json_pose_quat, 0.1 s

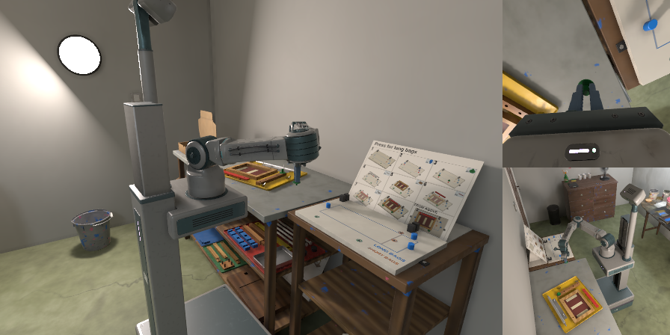R 474 -74 100, 1 0 -100, -50 -87 0, 12. Base. Camera -377 -947 522, 54 79 -29, 82 -57 -1
{"arm": {"position": [0.474, -0.074, 0.100], "rotation": [0.000, 0.967, -0.257, 0.004], "gripper": 0.012}, "base": [0.000, 0.000, 0.000]}

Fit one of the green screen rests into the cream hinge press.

{"arm": {"position": [0.451, -0.133, 0.100], "rotation": [0.003, 0.966, -0.257, 0.002], "gripper": 0.000}}
